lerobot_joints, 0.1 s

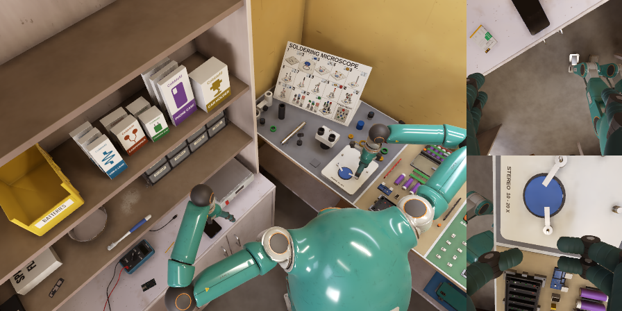R joints 106 88 -80 131 -75 78 -69, 367 -226 94, -5 8 -100, 70 -71 -9, 34, tips 0 -31 130, 12 21 131, -12 21 131. L joints 125 139 -80 138 -63 104 -62, 223 421 205, 0 0 -100, 0 -100 0, 126, tips 0 75 145, 12 -74 147, -12 -74 147. Torso joints 429. Base. Camera -253 332 1350, 55 -3 -84, -19 -98 -9
{"right_j1.pos": 106.0, "right_j2.pos": 87.6, "right_j3.pos": -80.0, "right_j4.pos": 131.0, "right_j5.pos": -75.4, "right_j6.pos": 78.0, "right_j7.pos": -69.2, "right_grip.pos": 27, "right_thumb_x.pos": 0.0, "right_thumb_y.pos": -30.5, "right_thumb_z.pos": 130.3, "right_index_x.pos": 11.5, "right_index_y.pos": 20.6, "right_index_z.pos": 130.6, "right_middle_x.pos": -11.5, "right_middle_y.pos": 20.9, "right_middle_z.pos": 130.6, "left_j1.pos": 124.7, "left_j2.pos": 138.5, "left_j3.pos": -80.1, "left_j4.pos": 137.6, "left_j5.pos": -62.6, "left_j6.pos": 104.1, "left_j7.pos": -61.6, "left_grip.pos": 100, "left_thumb_x.pos": 0.0, "left_thumb_y.pos": 75.1, "left_thumb_z.pos": 145.5, "left_index_x.pos": 11.5, "left_index_y.pos": -74.0, "left_index_z.pos": 146.6, "left_middle_x.pos": -11.5, "left_middle_y.pos": -74.0, "left_middle_z.pos": 146.6, "t1.pos": 428.5, "forward.pos": 0.0, "left.pos": 0.0, "turn_left.pos": 0.0}

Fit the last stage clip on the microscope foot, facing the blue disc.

{"right_j1.pos": 105.7, "right_j2.pos": 87.4, "right_j3.pos": -80.3, "right_j4.pos": 131.7, "right_j5.pos": -76.9, "right_j6.pos": 77.6, "right_j7.pos": -65.1, "right_grip.pos": 21, "right_thumb_x.pos": 0.0, "right_thumb_y.pos": -25.2, "right_thumb_z.pos": 129.5, "right_index_x.pos": 11.5, "right_index_y.pos": 18.0, "right_index_z.pos": 130.5, "right_middle_x.pos": -11.5, "right_middle_y.pos": 18.1, "right_middle_z.pos": 130.6, "left_j1.pos": 124.7, "left_j2.pos": 138.6, "left_j3.pos": -80.2, "left_j4.pos": 137.6, "left_j5.pos": -62.6, "left_j6.pos": 104.1, "left_j7.pos": -61.6, "left_grip.pos": 100, "left_thumb_x.pos": 0.0, "left_thumb_y.pos": 75.1, "left_thumb_z.pos": 145.4, "left_index_x.pos": 11.5, "left_index_y.pos": -74.0, "left_index_z.pos": 146.6, "left_middle_x.pos": -11.5, "left_middle_y.pos": -74.0, "left_middle_z.pos": 146.6, "t1.pos": 428.5, "forward.pos": 0.0, "left.pos": 0.0, "turn_left.pos": 0.0}
